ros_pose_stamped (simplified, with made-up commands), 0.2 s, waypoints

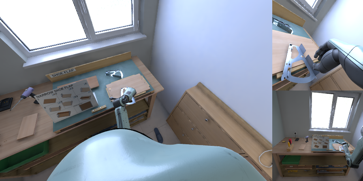R 589 -218 145, 20 -25 -95, 59 -74 33, 22, tips 20 35 149, 31 76 150, 8 77 150, -13 48 80. Base. Head -26 54. Camera 96 -32 933, 53 -26 -80, -44 -90 0
pose: {position: {x: 0.5893, y: -0.2184, z: 0.1447}, orientation: {x: 0.931, y: 0.326, z: 0.055, w: 0.156}}
gripper: {position: 0.0222}
thumb: {thumb_x: 0.0197, thumb_y: 0.0352, thumb_z: 0.1487}
index: {index_x: 0.0310, index_y: 0.0763, index_z: 0.1500}
middle: {middle_x: 0.0078, middle_y: 0.0768, middle_z: 0.1497}
ring: {ring_x: -0.0133, ring_y: 0.0481, ring_z: 0.0799}
base: {forward: 0.0000, left: 0.0000, turn_left: 0.000}
head: {pan: -0.456, tilt: 0.935}

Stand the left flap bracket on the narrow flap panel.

pose: {position: {x: 0.5850, y: -0.2115, z: 0.1432}, orientation: {x: 0.908, y: 0.378, z: 0.009, w: 0.179}}
gripper: {position: 0.0221}
thumb: {thumb_x: 0.0195, thumb_y: 0.0348, thumb_z: 0.1485}
index: {index_x: 0.0310, index_y: 0.0764, index_z: 0.1500}
middle: {middle_x: 0.0078, middle_y: 0.0767, middle_z: 0.1497}
ring: {ring_x: -0.0133, ring_y: 0.0481, ring_z: 0.0802}
base: {forward: 0.0001, left: 0.0000, turn_left: 0.000}
